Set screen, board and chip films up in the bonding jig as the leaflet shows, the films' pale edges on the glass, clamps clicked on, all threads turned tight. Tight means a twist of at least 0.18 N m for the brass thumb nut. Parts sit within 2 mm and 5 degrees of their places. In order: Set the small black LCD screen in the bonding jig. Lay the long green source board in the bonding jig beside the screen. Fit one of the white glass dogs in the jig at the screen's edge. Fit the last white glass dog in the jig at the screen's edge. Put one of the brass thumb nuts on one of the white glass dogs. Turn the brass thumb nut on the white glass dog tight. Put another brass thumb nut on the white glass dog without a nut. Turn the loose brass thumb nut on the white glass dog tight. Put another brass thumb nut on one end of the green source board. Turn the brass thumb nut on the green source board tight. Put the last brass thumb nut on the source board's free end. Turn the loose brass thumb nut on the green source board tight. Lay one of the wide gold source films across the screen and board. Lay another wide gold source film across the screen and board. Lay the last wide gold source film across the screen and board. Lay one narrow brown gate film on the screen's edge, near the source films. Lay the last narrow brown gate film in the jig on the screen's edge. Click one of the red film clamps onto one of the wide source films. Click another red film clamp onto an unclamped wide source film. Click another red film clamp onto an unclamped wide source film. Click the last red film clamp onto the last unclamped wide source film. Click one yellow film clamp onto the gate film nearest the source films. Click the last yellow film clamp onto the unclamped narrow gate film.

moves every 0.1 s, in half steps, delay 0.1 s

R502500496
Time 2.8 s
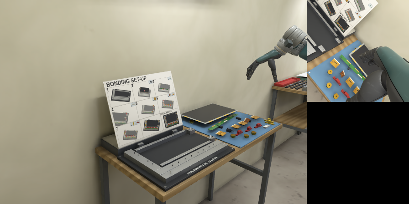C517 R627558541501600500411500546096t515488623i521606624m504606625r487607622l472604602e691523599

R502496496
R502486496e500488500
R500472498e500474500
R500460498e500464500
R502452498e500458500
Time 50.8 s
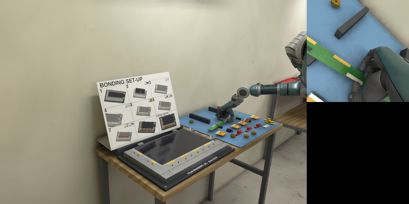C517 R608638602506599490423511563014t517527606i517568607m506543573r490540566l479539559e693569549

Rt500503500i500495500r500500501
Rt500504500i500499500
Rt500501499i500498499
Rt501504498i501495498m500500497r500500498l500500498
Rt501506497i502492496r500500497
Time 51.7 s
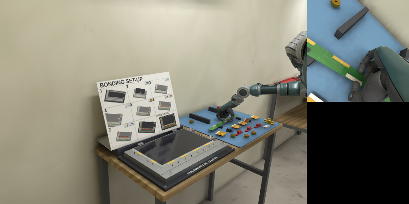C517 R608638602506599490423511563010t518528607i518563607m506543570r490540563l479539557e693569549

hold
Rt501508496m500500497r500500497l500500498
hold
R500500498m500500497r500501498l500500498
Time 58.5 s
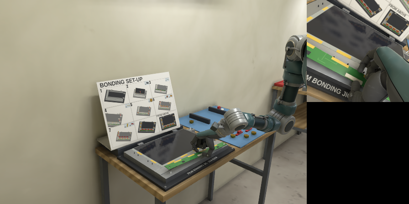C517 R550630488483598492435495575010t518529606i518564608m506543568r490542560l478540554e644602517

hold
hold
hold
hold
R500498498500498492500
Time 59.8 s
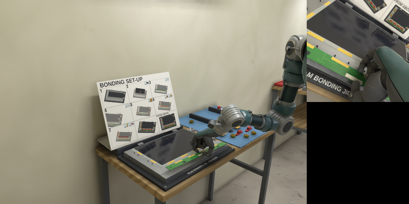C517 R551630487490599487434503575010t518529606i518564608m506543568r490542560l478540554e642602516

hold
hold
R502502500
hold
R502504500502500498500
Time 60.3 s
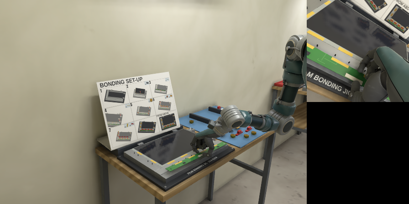C517 R551631487490599487434503575010t518529606i518564608m506543568r490542560l478540554e642602516

hold
R500502498502500498500
R500502498
R502502498502502498500
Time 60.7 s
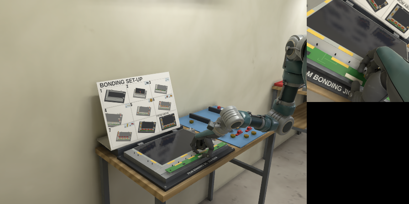C517 R550632488491599488434503575010t518529606i518564608m506543568r490542560l478540554e642603516

R502502498
R502502498502500500500
hold
R504500498500498500500
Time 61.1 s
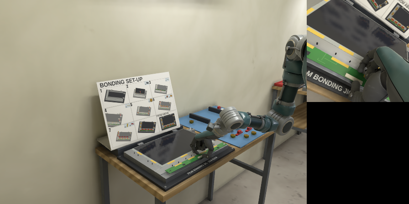C517 R551632488492599490434503575010t518529606i518564608m506543568r490542560l478540554e641603515

hold
hold
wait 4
R500500500t500501500i500497499
Rt499500500i500499500
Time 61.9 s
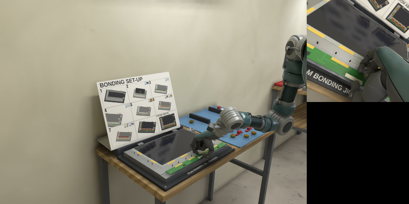C517 R551632487492599489434503575010t518529606i518564608m506543568r490542560l478540554e642603515

Rt500499500i500501500
R502500498t500498500i500502500
Rt500497500i500503500
Rt500497500i500504500
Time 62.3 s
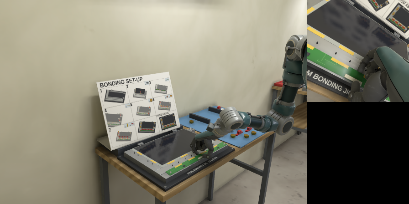C517 R551633488492599489434503575012t518527607i518565608m506543568r490542560l478540554e642603515

Rt499495500i499506500m500500502r500500502l500500502
Rm500500504l501499503
Rt499498500m500500505r500500503
Rl500499503
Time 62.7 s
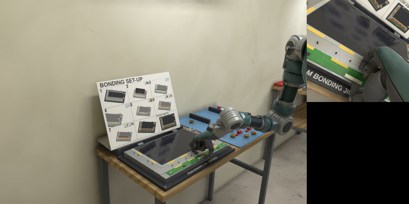C517 R551633488492599489434503575020t517522607i517571608m506543571r490542562l479540557e642603515

Rm500500502r500500502
hold
Rr500499501
Rr500499501
Rr500499501
R504486500t500501499i500499499
R508462503t501508498i501492497m500500499r500500499l501500499e490498507
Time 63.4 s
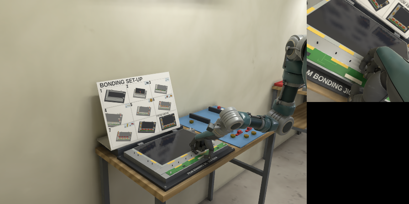C517 R551633488492599489434503575020t517522607i517572608m506543574r490540565l478539559e642603515

R525448518502502498500t501517494i502484493m500500497r500500497l501501498e503496520
R551452541t503524490i504478488l501501497
R574468560t499495502i499503503m500500502r500500502l500500501
R586486569504500498500t499487505i497513507m500500502r500500502
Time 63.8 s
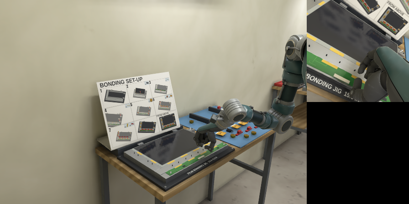C517 R555624492493599490434503575000t518539601i520555601m506543571r490540563l479540557e644602519

R589496573i497513507m500500503r500500502
R587500573t500495502r500500501l500500501e597458572
R585500573502502498500e597446574
R581500577504502498500e595434570
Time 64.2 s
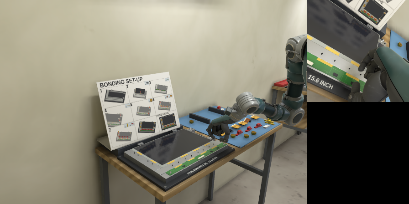C517 R574622507494599491434502575014t517526606i517567608m506543574r490540565l479539559e663596532

R573500584e594422566
R566500590504500498500e588412565
R566500590e586402555
R569500586504502498500e587396541
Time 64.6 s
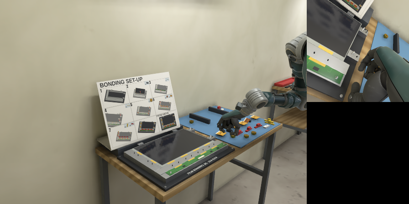C517 R589622525495600493435502576014t517526607i517568608m506543575r490540566l479539559e683580546

R579500577e590390522
R584500569e599398488
R586500561e604424437
R579500551504502498500e601474378
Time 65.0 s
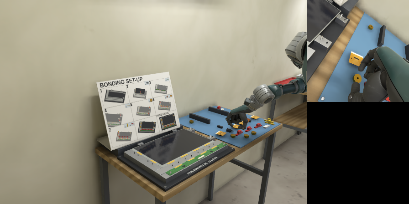C517 R605622542496600494436502576014t517526607i517568608m506543575r490540566l479539559e702558551

R573500544e582508341
R577500543504502498500e561518324
R589502549e539510329
R596502554504500498500e521502358
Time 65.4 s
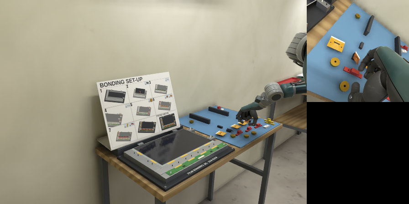C517 R622622552497600496436501577014t517526607i517568608m506543575r490540566l479539560e719556521

R596502560504500498500e508498399
R590500567504500498500e502496440
R586500569e500496468
R585500571502500498500e501496488
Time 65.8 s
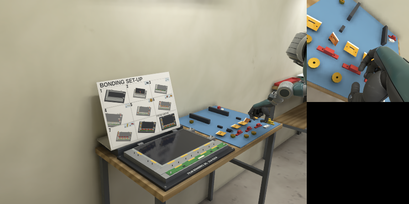C517 R642622565498600498437500578014t517526607i517568608m506543575r490540566l479539560e722556498

R583500571504502496500e500500500
R578508567e501500512
R572520562e499502522
R553532547e499502524
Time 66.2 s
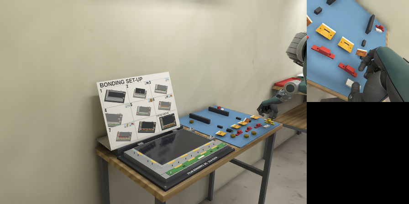C517 R660623580499600499438500578014t517526607i517568608m506543575r490540566l479539560e722555497

R528540524e499502522
R508530505502500498500e499502514
R500514498e500500506
hold
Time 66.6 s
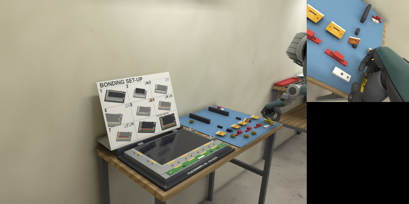C517 R668630587500600499438500578014t517526607i517568608m506543575r490540566l479539560e722555502

hold
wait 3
R494500498
hold
hold
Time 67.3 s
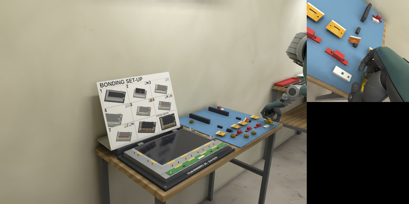C517 R668630587500600500438500578014t517526607i517568608m506543575r490540566l479539560e722555502

hold
R492514497e499502510
R488530493e499500518
R486534493e497502520
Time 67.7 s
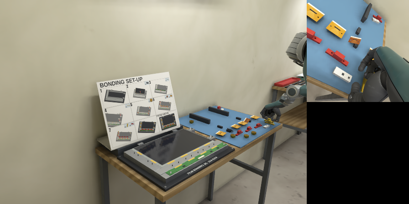C517 R667631587500600500438500578014t517526607i517568608m506543575r490540566l479539560e722555502

R490530495498500500500e497504516
R494526496e497504516
R496522498e499502514
R498514496e501498510
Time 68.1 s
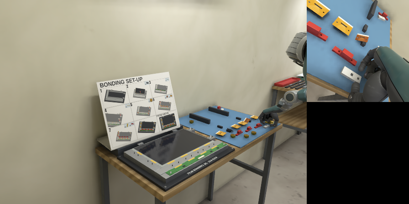C517 R665638586500600499437501578014t517526607i517568608m506543575r490540566l479539560e722556506

hold
hold
hold
Rt500505500i500495500
hold
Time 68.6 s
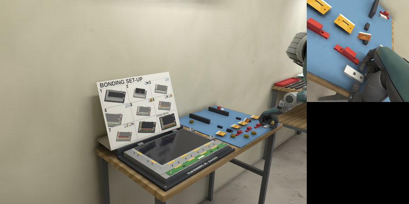C517 R665640586500600499438501578014t517526607i517568608m506543575r490540566l479539560e722556506

Ri500495500
Rt500502500i500495500
Ri501495500
Rt500502500i501495500
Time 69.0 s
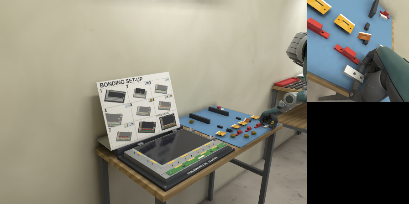C517 R665640586500600499438501578006t517531607i518562608m506543575r490540566l479539560e722556506

Rt500499499i500499499m500500499
Rt500502498i500498498m500500498r500500498l500500498
Rt501504498i501497498m500500497r500500497l501500497
Rm500500497
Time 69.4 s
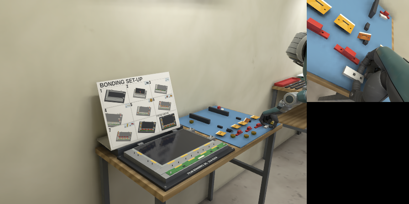C517 R665640586500600499438501578005t517531606i518559607m506543574r490540565l479539559e722556506

Rt501504498i501495498m500500497r500500497l501501497
Rm500500497r500500497
Rt500504499m500500497l500500498
Rm500500497r500500497l500500498
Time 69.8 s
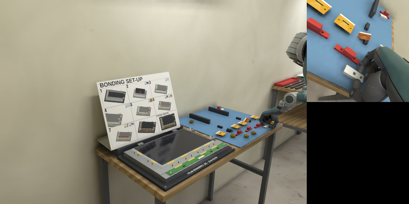C517 R665640586500600499438501578004t518533606i519560608m507543570r491540561l479540555e722556506

hold
Rm500500497r500501497l500501498
R498498500
R498484498
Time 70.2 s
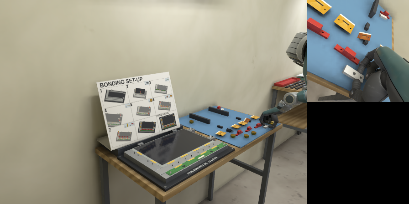C517 R665640586500600499438501578004t518533606i519560608m507543566r491540558l479540553e722556506

R500460498m500501498r499501499l500501499e503496486
R494434496e503498476
R484416493e503498476
R459420489m500501499r500501499e502498494
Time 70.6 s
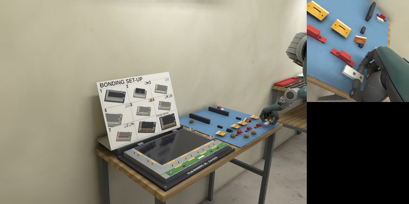C517 R665632586500600499438501578004t518533606i519560608m507544564r490542557l478542552e722555503

R429446482e499500520
R402474478500498500500e488520535
R392492475e468556526
R390498473e453578517
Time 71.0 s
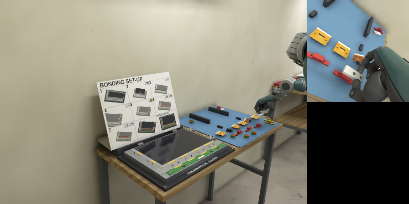C517 R652621583500600499437501578005t518533606i519560608m507545563r490542556l478542551e722557505

R392498471500498500500e445580521
R392498473e446568533
R392500473e445558544
R392500473502498500500e439556544
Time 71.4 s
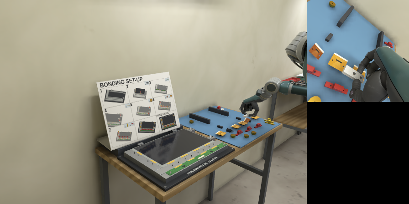C517 R629620578500600499436501577005t518533606i519560608m507545563r490542556l478542551e711572510

R392500473e437548556
R392498473e443530576
R392498473500498500500e432530572
R392500475e417542551
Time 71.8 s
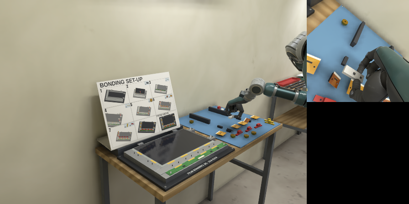C517 R607620573500600500436500576005t518533606i519560608m507545563r490542556l478542551e699582522

R392500473500498502500e404548536
R392498473e402542530
R394498473500498500500
R394498473
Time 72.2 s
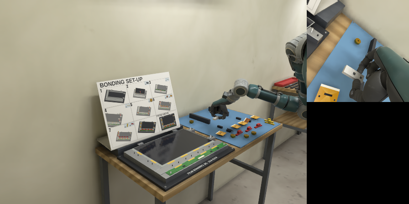C517 R584620568500600500435500576005t518533606i519560608m507545563r490542556l478542551e680591531

R394500473
R398504474
R402510476500498502500
R425520481
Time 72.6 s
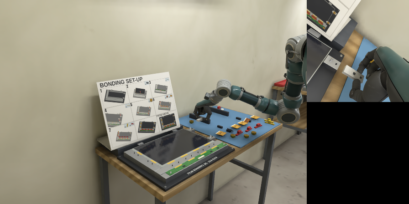C517 R562621563500600500434500575005t518533606i519560608m507545563r490542556l478542551e657596533

R455530487
R483528491
R498514496
hold
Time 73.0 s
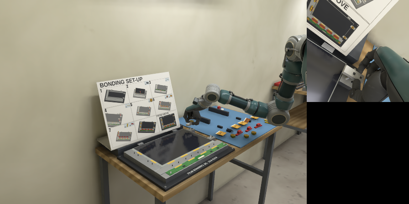C517 R551626560500600500434500575005t518533606i519560608m507545563r490542556l478542551e648598532

hold
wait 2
R506498500
hold
hold
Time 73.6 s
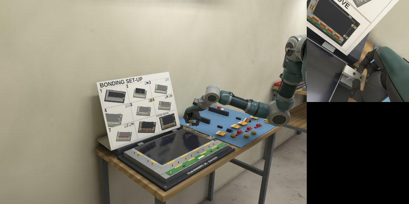C517 R551627560500600500434500575005t518533606i519560608m507545563r490542556l478542551e648598532

hold
R504506498
R504512498
R504510496
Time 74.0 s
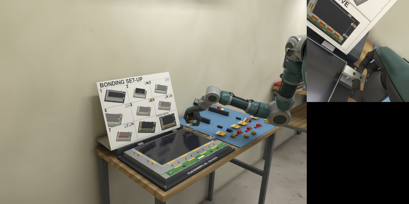C517 R551628560499600500433500575005t518533606i519560608m507545563r490542556l478542551e649598532

hold
hold
hold
R502502500
R502504500
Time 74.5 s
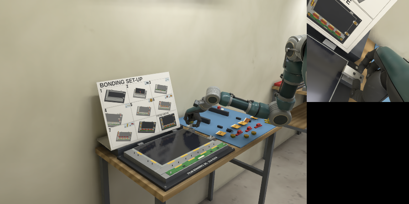C517 R551629560499600500433500575005t518533606i519560608m507545563r490542556l478542551e649598531

R502506500
R502506498502502500500
R502504498
R502500498500500500500
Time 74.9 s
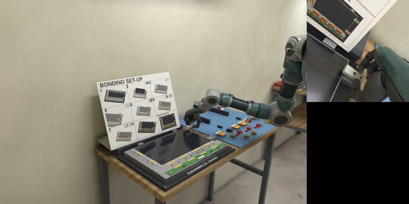C517 R551630560500600500434499575005t518533606i519559608m507545563r490542556l478542551e649598531

hold
hold
R502504500
R502510500
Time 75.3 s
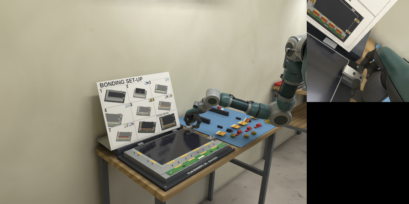C517 R551630560500600500434500575005t518533606i519559608m507545563r490542556l478542551e649598531

R502514498
R502512498
R502508498
hold
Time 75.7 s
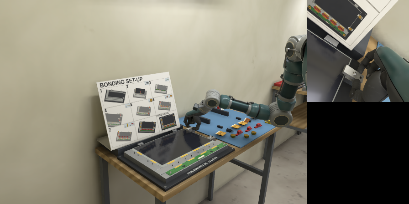C517 R551633560500600500434500575005t518533607i519559608m507545563r490542556l478542551e649599530

hold
Rt500502499i500497499
Rt499500500i500499500
Rt500499500i500501500
Rt500498500i500502500
Rt500497500i500503500
Rt500496500i500503500
Rt500493501i499508500m500499504r500500503l500499501
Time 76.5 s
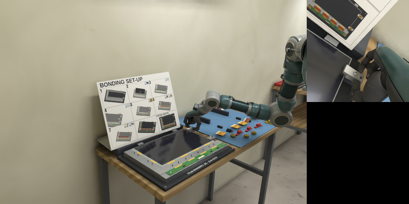C517 R551633560500600500434500575007t518531606i518561607m507545563r490542556l478542551e650599530

Rt499493501i498509500m500499506r500499504l501497503
Ri499505500m500500506r500497504l500498505
Rt499501499m500500506r500499505l500499503
Ri500499500m500499505l500500502
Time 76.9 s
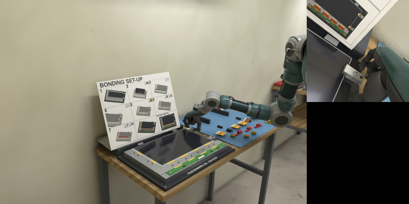C517 R551633560500600500434500575019t517523607i517570607m507544568r490541560l479539554e650599530

Ri500499500m500499504r500500504l501500502
Rr500500502
Rr500500502l500500502
Rl500500502
R502484500
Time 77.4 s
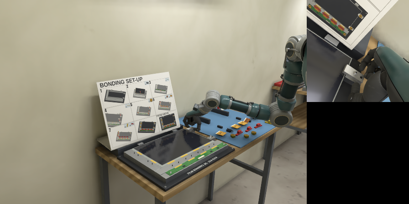C517 R551633560500600500434500575015t517526606i517568607m506543574r490540565l479539558e650599530

R504458502e497494518
R515440517500498500500
R533438542500492500500
R550452567500488500500
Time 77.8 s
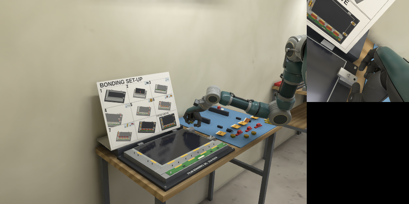C517 R552626561500600500433500575015t517526606i517568607m506543574r490541566l478539559e650597533

R561474582500486500500
R566492590500486500500
R566498592500484500500
R566498592502484500500
